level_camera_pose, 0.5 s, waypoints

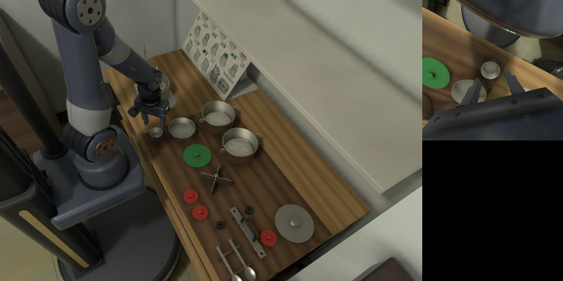R -153 822 676, 0 100 1, -96 0 30, 55. Base. Camera 907, 5 80 59, 100 -7 0
R462706419500600501404500530055 B500500500

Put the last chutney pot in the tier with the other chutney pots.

R462709417500600500403500523055
